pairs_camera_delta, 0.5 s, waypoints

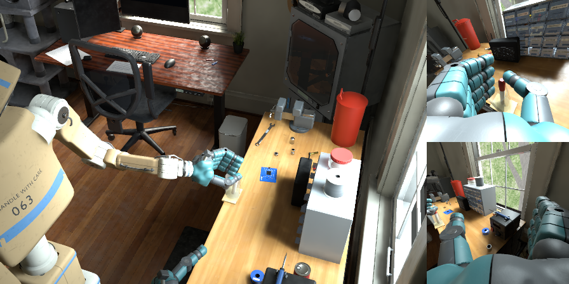R -1 376 1199, 91 -21 37, 41 62 -67, 156, tips 0 -96 181, 43 93 184, 14 93 184, -14 93 184, -43 93 184. L 82 112 1691, 93 6 36, 18 79 -59, 19, tips 0 26 180, 43 -19 184, 14 -19 184, -14 -19 184, -43 -19 184. Camera 1306, -1 -78 -63

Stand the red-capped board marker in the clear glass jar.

R: position x=+0 y=+0 z=+0 rotation rx=+0.1 ry=+0.0 rz=+0.0 index index_x=+0 index_y=+0 index_z=+0 middle middle_x=+0 middle_y=+0 middle_z=+0 ring ring_x=+0 ring_y=+0 ring_z=+0 little little_x=+0 little_y=+0 little_z=+0 | L: position x=-8 y=-10 z=-11 rotation rx=-0.1 ry=+0.0 rz=+0.0 grip=+9 thumb thumb_x=+0 thumb_y=+4 thumb_z=+0 index index_x=+0 index_y=-7 index_z=+0 middle middle_x=+0 middle_y=-7 middle_z=+0 ring ring_x=+0 ring_y=-7 ring_z=+0 little little_x=+0 little_y=-7 little_z=+0
